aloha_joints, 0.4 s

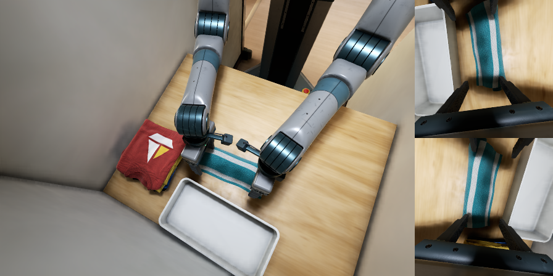R joints 26 1 -11 80 6 -98 -73, 652 -173 85, 12 2 -99, 99 -10 12, 91. L joints 33 -8 -22 66 7 -92 -72, 671 16 84, 11 -7 -99, -99 10 -12, 91. Torso joints 919. Camera 789 -23 812, -27 -21 -94, -31 94 -12
[0.580, -0.140, -0.389, 1.155, 0.117, -1.605, -1.255, 0.71, 0.459, 0.015, -0.196, 1.398, 0.097, -1.716, -1.278, 0.71, 0.919]

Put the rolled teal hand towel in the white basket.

[0.555, -0.147, -0.398, 1.203, 0.116, -1.667, -1.238, 0.78, 0.436, 0.005, -0.204, 1.440, 0.097, -1.765, -1.262, 0.78, 0.919]
